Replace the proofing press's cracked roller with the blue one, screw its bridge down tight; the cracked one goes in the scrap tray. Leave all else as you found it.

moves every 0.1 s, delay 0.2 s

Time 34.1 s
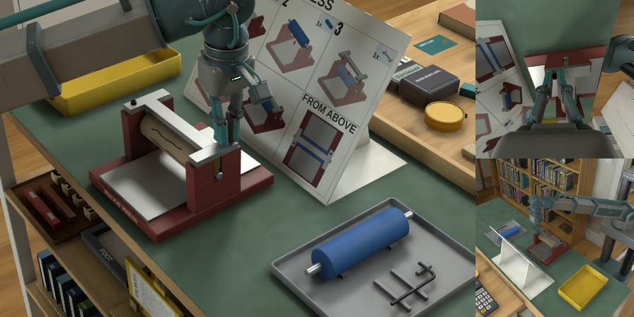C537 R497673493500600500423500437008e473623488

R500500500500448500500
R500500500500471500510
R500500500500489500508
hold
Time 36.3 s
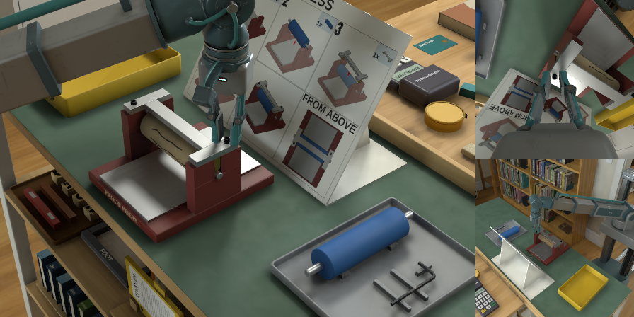C537 R497673493500600500407500538016e473623488

R500500500500575500500
R500500500500575500500
R500500500500575500500
R500500500500574500500
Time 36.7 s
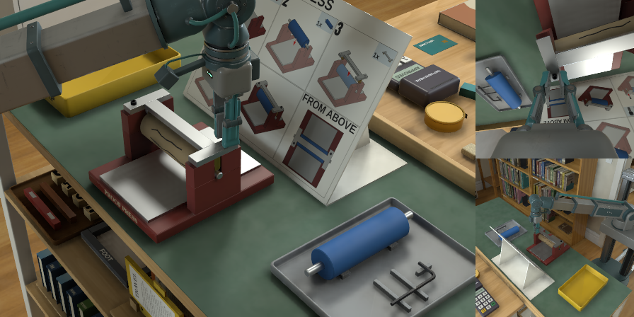C537 R497673493500600500467500594016e473623488

R500500500500574500500
R500500500500574500500
R500500500500575500500
R500500500500575500500
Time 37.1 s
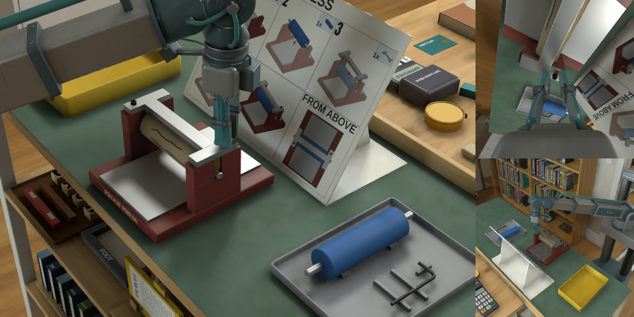C537 R497673493500600500547500588016e474623488

R500500500500575500500
R500500500500575500500
R500500500500575500500
R500500500500575500500
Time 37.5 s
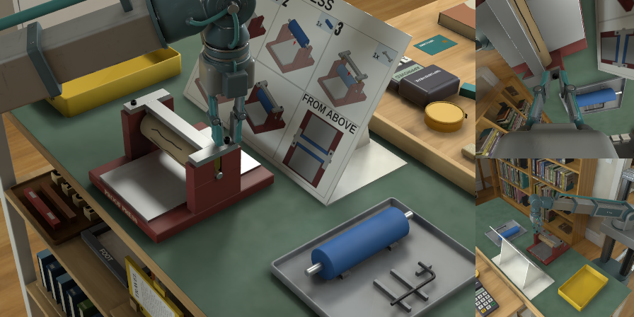C537 R497673493500600500597500524016e474623488

R500500500500574500500
R500500500500574500500
R500500500500571500500
R500500500500552500500
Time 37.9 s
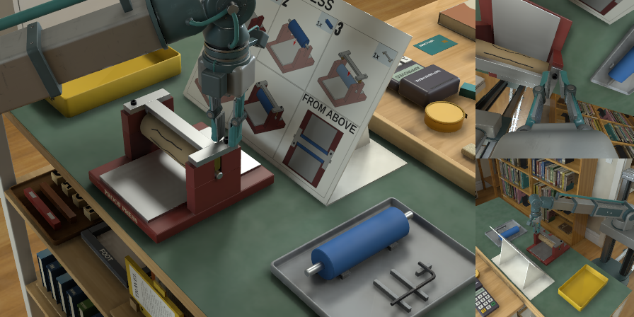C537 R497673493500600500583500444016e474623488

hold
hold
R500500500500503500484
hold
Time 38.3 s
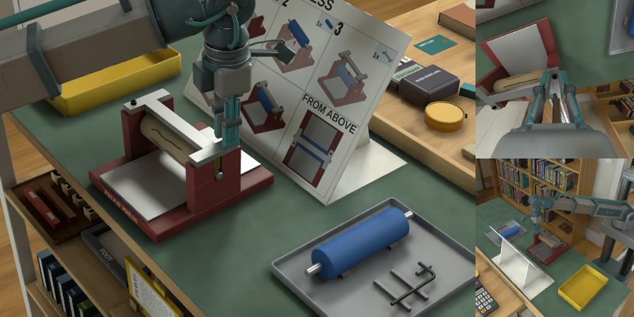C537 R497673493500600501541501409016e473623488

hold
hold
hold
hold
hold
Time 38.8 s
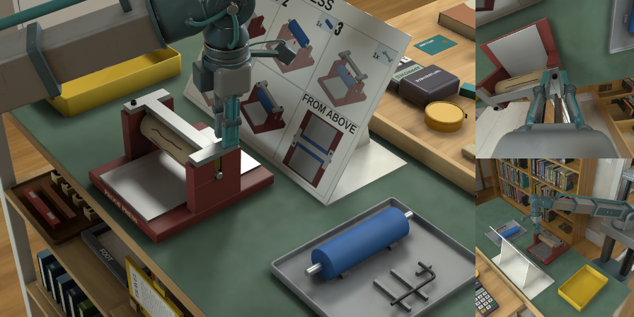C537 R497673493500600501540501408016e473623488

hold
hold
hold
R500500500500477500500
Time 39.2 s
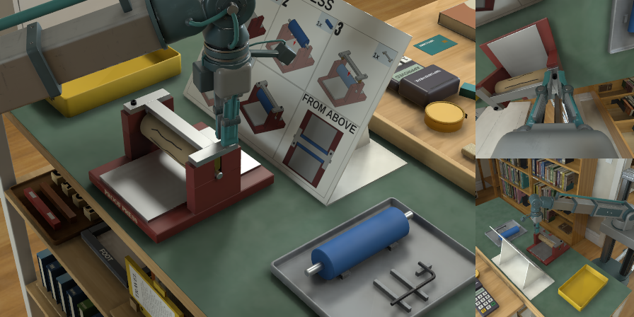C537 R497673493500600501540501408009e473623488

R500500500500453499500
R500500500500435499500
R500500500500428499500
R500500500500426500500
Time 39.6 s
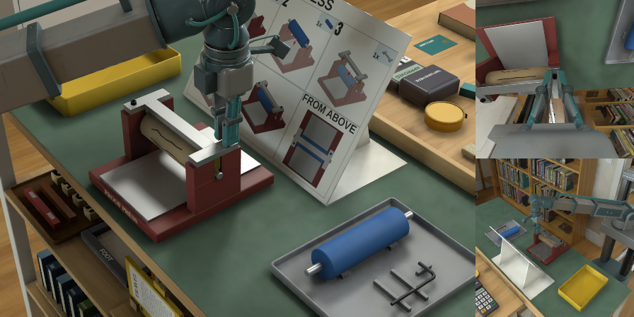C537 R497673493500600501565500424009e473623488

R500500500500425500500
R500500500500425500500
R500500500500426500500
R500500500500426500500
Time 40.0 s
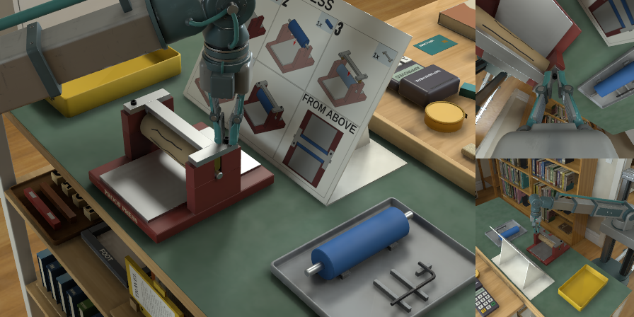C537 R497673493500600501600500496009e473623488

R500500500500426500500
R500500500500425500500
R500500500500425500500
R500500500500425500500
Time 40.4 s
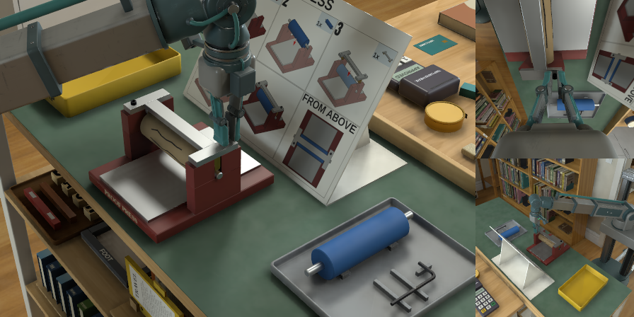C537 R497673493500600500571500571009e474623488

R500500500500425500500
R500500500500425500500
R500500500500425500500
R500500500500426500500
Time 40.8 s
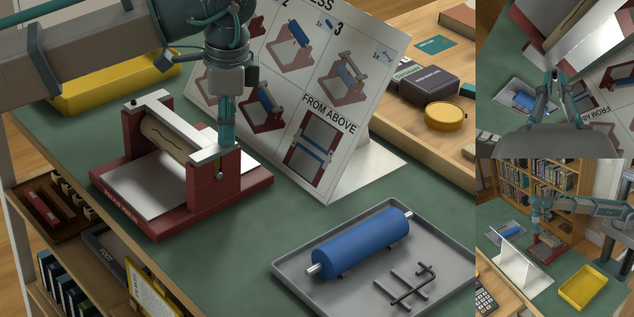C537 R497673493499600500494500600009e474623488

R500500500500426500500
R500500500500426500500
R500500500500425500500
R500500500500425500500
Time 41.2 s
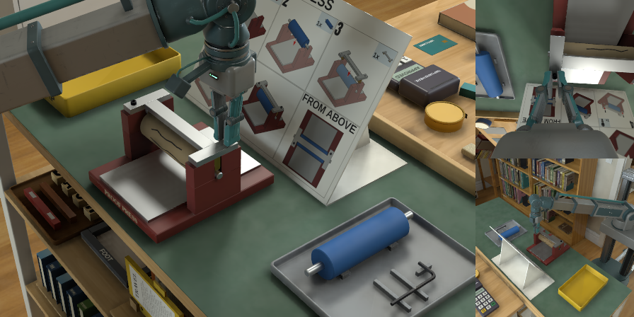C537 R497673493500600499422500563009e474623488

R500500500500425500500
R500500500500425500500
R500500500500425500500
R500500500500426500500
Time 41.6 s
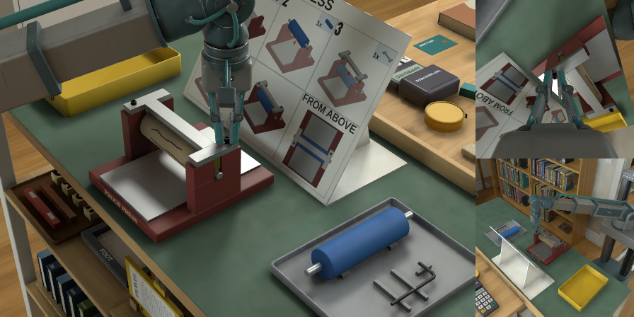C537 R497673493500600499401500484009e473623488

R500500500500426500500
R500500500500426500500
R500500500500429500500
R500500500500448500500
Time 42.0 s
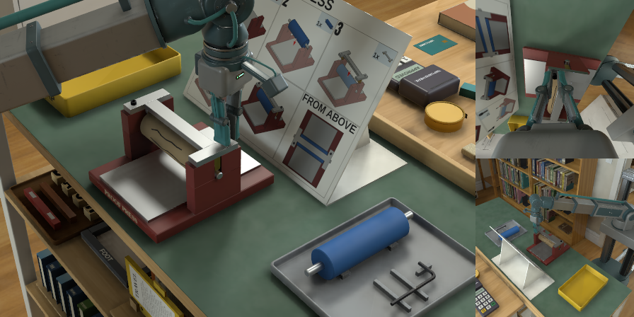C537 R497673493501600500446500416009e473623488

R500500500500471500510
R500500500500489500507
hold
hold
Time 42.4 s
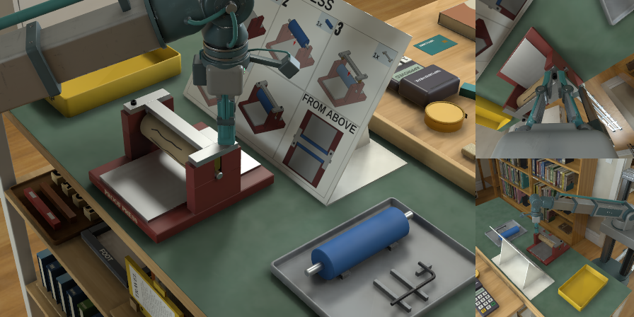C537 R497673493501600500497500400009e473623488

hold
hold
hold
hold
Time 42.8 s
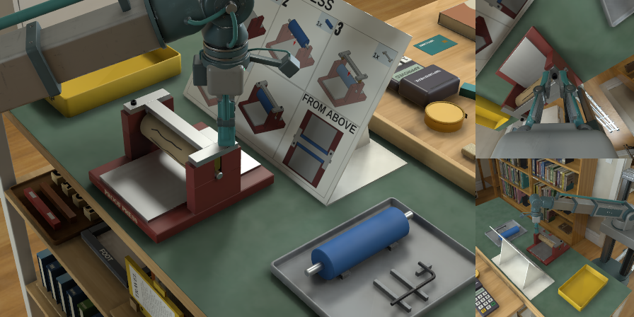C537 R497673493501600500499500400016e473623488

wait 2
R500500500500523500500
R500500500500546500500
R500500500500565500500
R500500500500572500500
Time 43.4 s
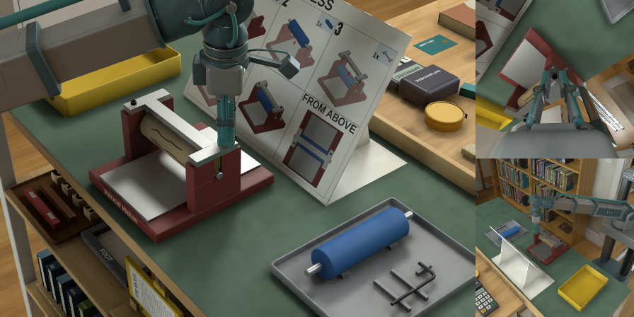C537 R497673493501600500487500401016e473623488

R500500500500574500500
R500501500500574500500
R500501500500574500500
R500500500500575500500
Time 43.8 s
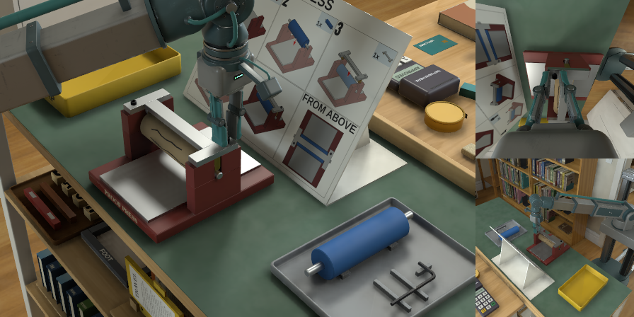C537 R497673493501600500421500439016e473623488

R500500500500575500500
R500500500500575500500
R500500500500574500500
R500500500500574500500
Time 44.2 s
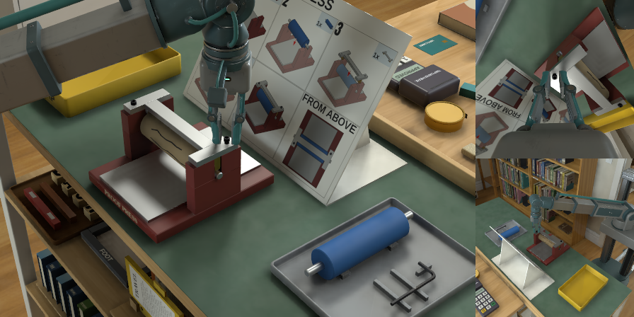C537 R497673493500600499402500518016e473623488

R500500500500575500500
R500500500500575500500
R501500500500575500500
R501500500500575500500
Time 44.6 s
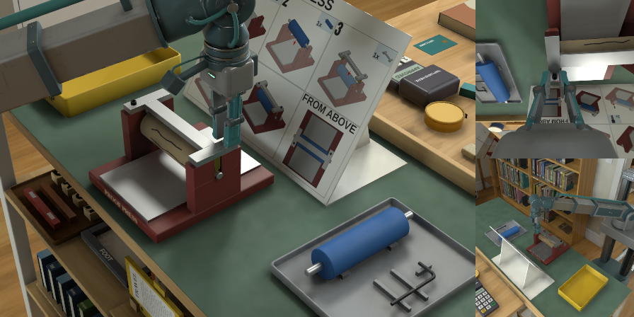C537 R497673493500600499448500585016e473623488

R500500500500575500500
R500500500500574500500
R500500500500574500500
R500500500500574500500
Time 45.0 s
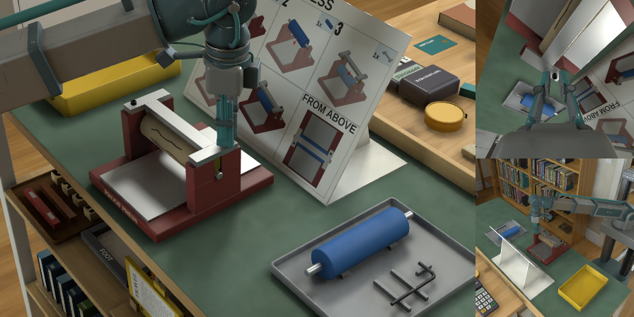C537 R497673493499600500529500596016e474623488

R500500500500575500500
R500500500500575499500
R500500500500575499500
R500500500500575500500
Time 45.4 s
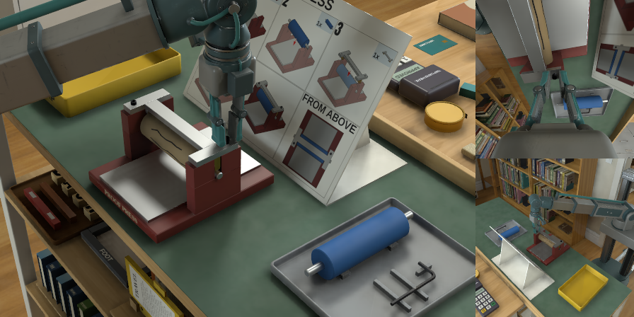C537 R497673493499600500590501543016e474623488

R500500500500575500500
R500500500500574500500
R500500500500574500500
R500500500500571500500
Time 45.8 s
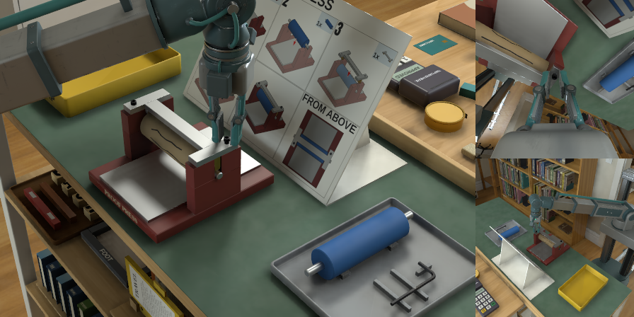C537 R497673493500600500592500462016e474623488

R500500500500552500500
hold
hold
R500500500500503500484
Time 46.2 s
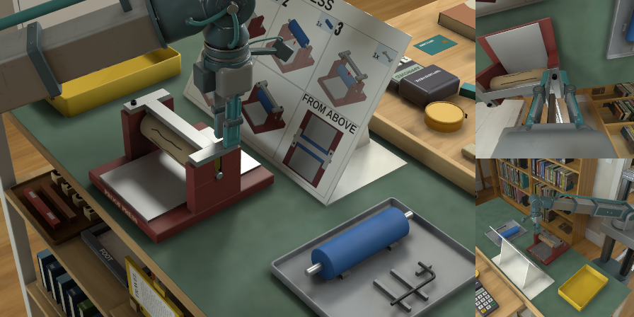C537 R497673493500600500545500411016e473623488

hold
hold
hold
hold
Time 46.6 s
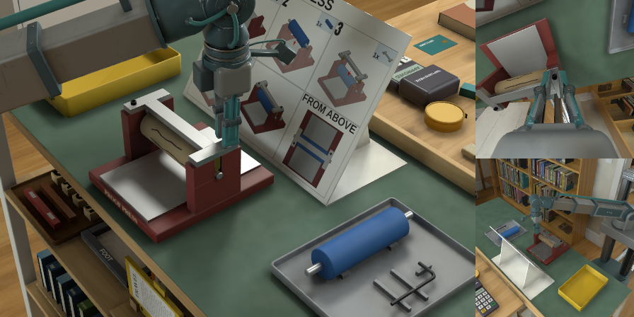C537 R497673493500600500540500408010e473623488

hold
hold
hold
R500500500500477500500
R500500500500453500500
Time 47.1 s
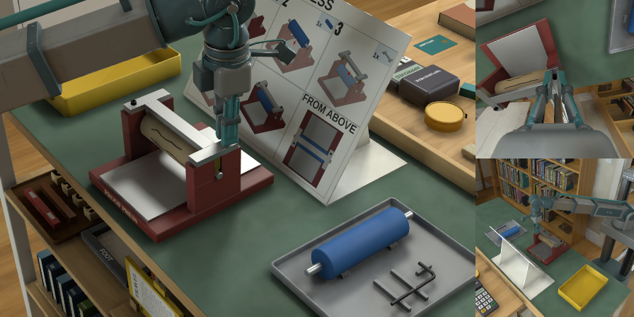C537 R497673493500600500540500408008e473623488

R500500500500435500500
R500500500500428500500
R500500500500426500500
R500500500500425500500
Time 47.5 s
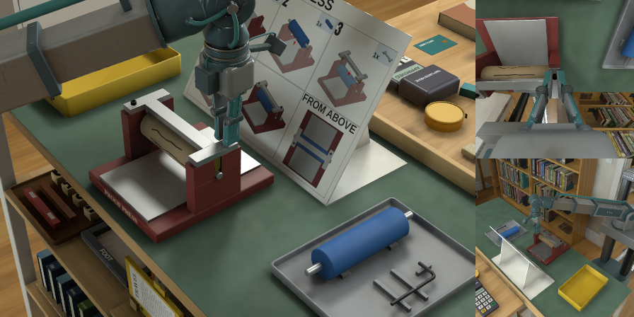C537 R497673493500600500572500430008e473623488

R500500500500426500500
R500500500500426500500
R500500500500426500500
R500500500500425500500
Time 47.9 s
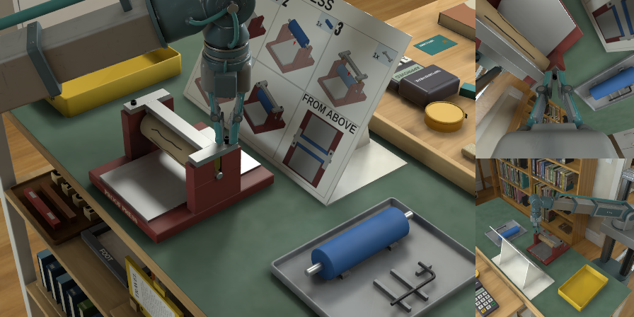C537 R497673493500600500600500506008e474623488

R500500500500425500500
R500500500500425500500
R500500500500425500500
R501500500500425500500
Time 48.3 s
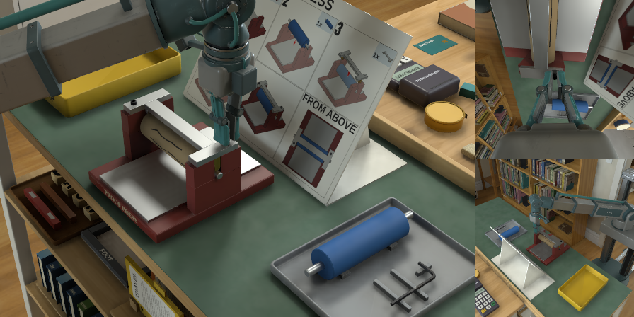C537 R497673493500600500563500578008e474623488

R501500500500425500500
R501500500500426500500
R501500500500426500500
R501500500500426500500
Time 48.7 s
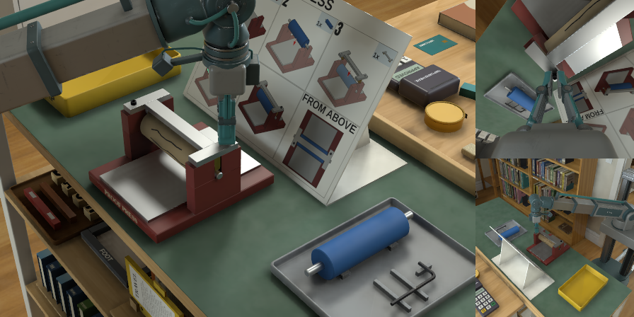C537 R497673493500600500484500599008e474623488

R500500500500425500500
R500500500500425500500
R500500500500425500500
R500500500500425500500
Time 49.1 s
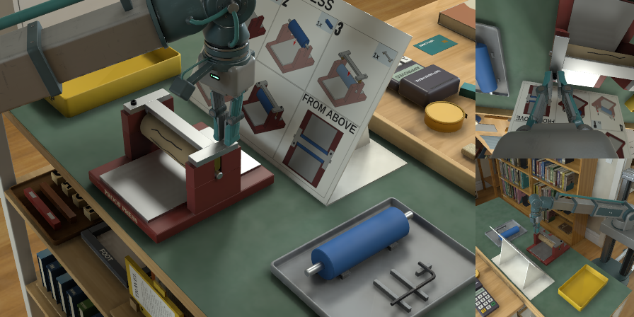C537 R497673493500600500416500554008e474623488

R500500500500425500500
R500499500500425500500
R500499500500426500500
R500499500500426500500
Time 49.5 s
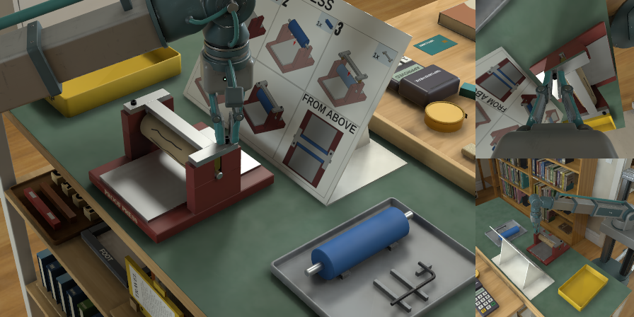C537 R497673493500600499404500474008e473623488

R500499500500426500500
R500499500500429500500
R500499500500448500500
hold
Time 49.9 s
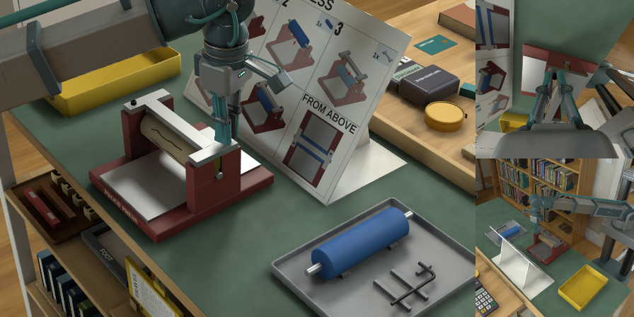C537 R497672493500600500455500411008e473622488

hold
hold
hold
hold
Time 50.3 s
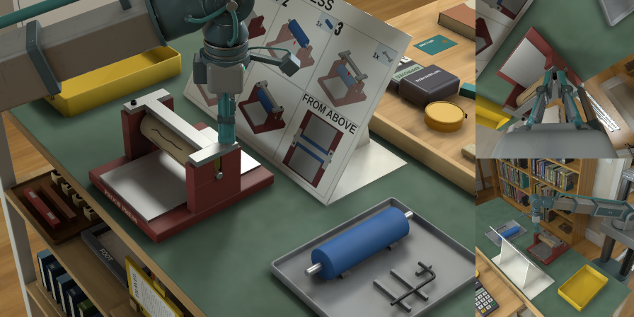C537 R497672493501600500498500400008e473622488

R500501500
R500502500500500500516
hold
hold
hold
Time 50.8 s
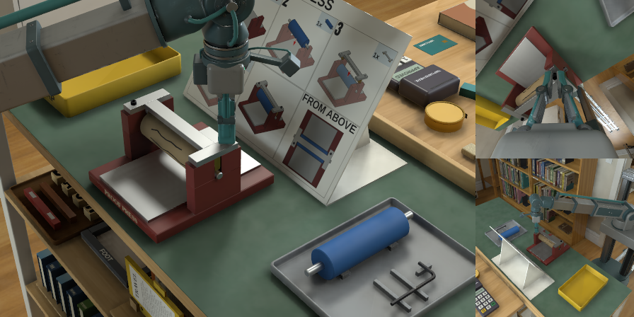C537 R497672493501600500498500400008e473622488

hold
hold
R500498500500502500500
R499489501500512500500
R497478503500525500500
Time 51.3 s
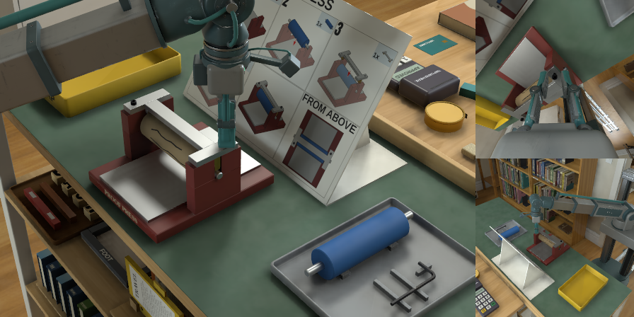C537 R497673493501600500499500400024e473623488

R492472506500539500500
R488473509500548500500
R482478512500554500500
R479483515500556500500
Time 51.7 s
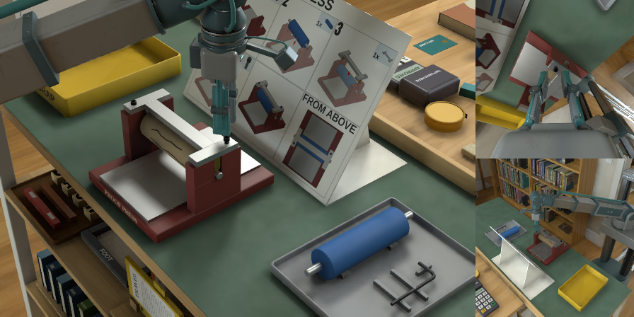C537 R496666494501600500470500405024e473618489

R476488517500556500500
R475492518500556500500
R475495519500557500500
R475496518500557500500
